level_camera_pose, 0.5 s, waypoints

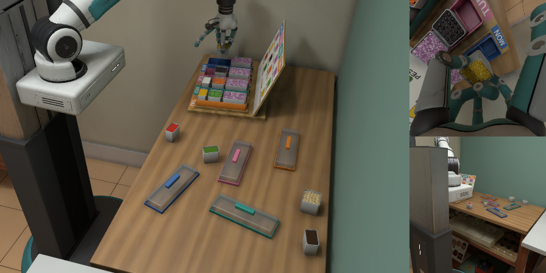R 96 828 1597, 0 100 0, 16 0 99, 50, tips 0 -37 147, 110 -36 130, 18 25 147, -18 25 147, 20 7 94. Base. Camera 954, 1 64 77, 100 -2 0
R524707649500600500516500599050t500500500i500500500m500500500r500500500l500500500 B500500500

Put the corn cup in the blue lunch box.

R525709649501600502516498599035t500514495i502499498m494490495r506489495
